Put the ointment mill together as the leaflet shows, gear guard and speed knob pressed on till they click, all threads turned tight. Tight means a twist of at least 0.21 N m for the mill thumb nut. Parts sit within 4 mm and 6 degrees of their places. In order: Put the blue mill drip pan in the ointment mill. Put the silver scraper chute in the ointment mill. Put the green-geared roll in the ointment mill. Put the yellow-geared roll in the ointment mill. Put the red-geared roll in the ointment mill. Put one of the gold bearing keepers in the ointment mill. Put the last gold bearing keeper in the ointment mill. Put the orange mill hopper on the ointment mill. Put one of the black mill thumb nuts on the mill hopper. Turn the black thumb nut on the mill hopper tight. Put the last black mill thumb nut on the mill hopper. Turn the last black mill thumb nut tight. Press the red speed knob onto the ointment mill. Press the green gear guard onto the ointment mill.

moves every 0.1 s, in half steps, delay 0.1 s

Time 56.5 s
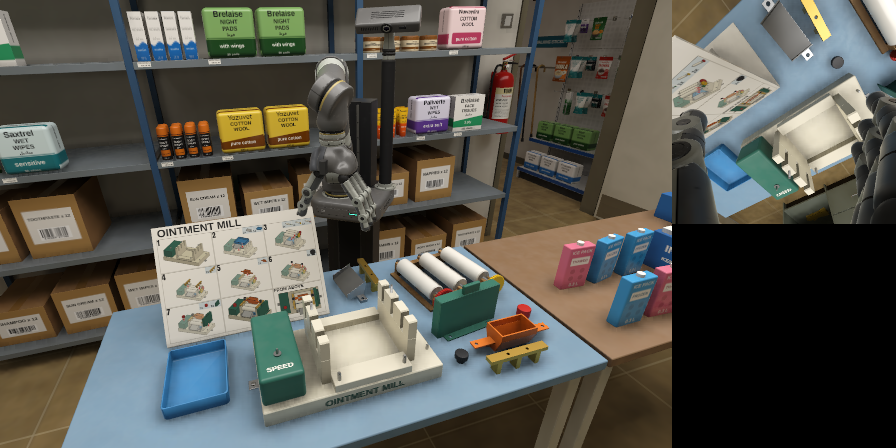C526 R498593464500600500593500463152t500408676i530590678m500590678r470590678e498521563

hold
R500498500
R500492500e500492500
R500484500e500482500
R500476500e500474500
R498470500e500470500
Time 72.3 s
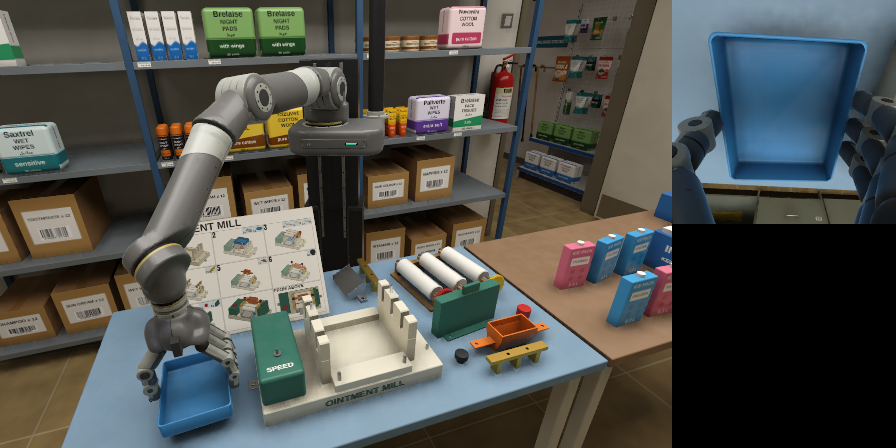C526 R426642387502600500595498530125t500426676i530574679m500574679r470574678e451517464

R548382524500544500500e522366518
R570394532502552500500e542374520
R590412536502554500500
R604428538502556500500
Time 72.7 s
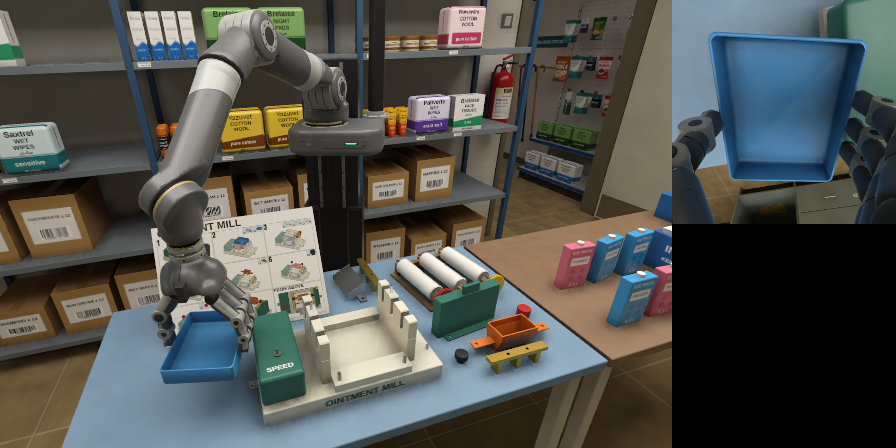C526 R440619393501600498600499493125t500426676i530574679m500574679r470574678e459488469

R612442540502556498500
R616450542502556498500
R618458544502554500500
R620464542502554500500
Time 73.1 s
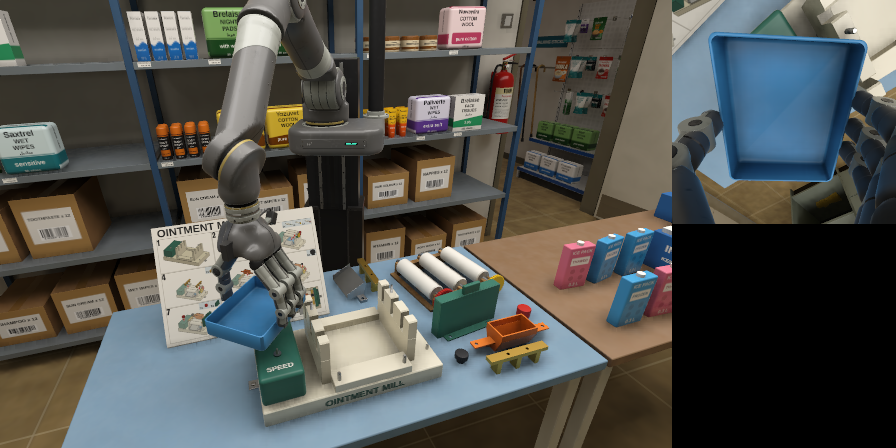C526 R466608402501600498587498451125t500426676i530574679m500574679r470574678e477470475

R620470542502554498500
R620476540502554498500
R618486540502554498500
R616500538500552500500
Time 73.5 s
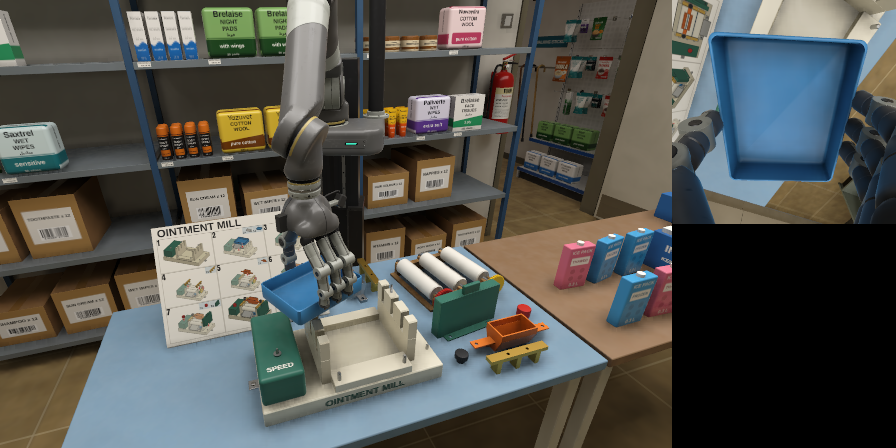C526 R493602411501600497559497419125t500426676i530574679m500574679r470574678e496462481

R592526528500546500500e576504504
R562548518502538498500e556524488
R530556510502526498500e530532480
R508548502500516500500
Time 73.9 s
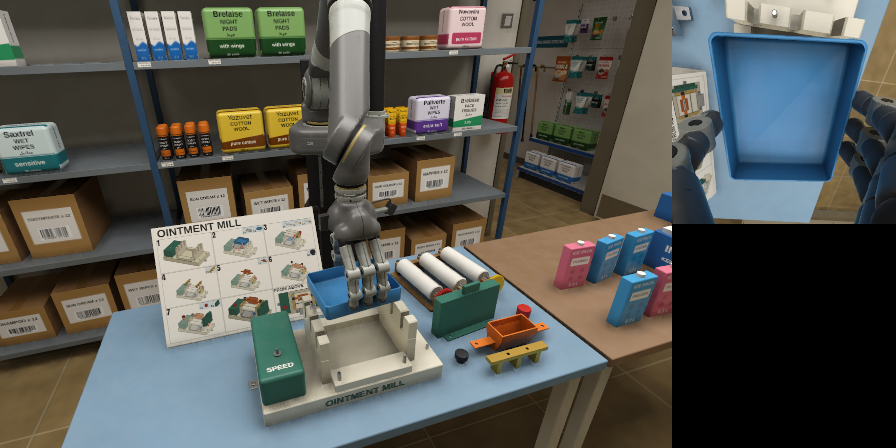C526 R508611415500600498533498406125t500426676i530574679m500574679r470574678e509465479

R500524502
R500506502
hold
hold
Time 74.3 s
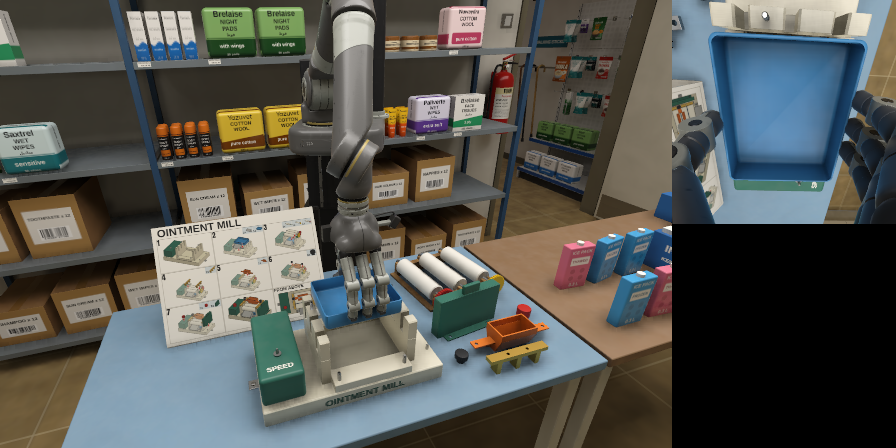C526 R508615416500600498530498405125t500426676i530574679m500574679r470574678e509467478

hold
R500502500500502500500
R500506500
R500508500
R500508498
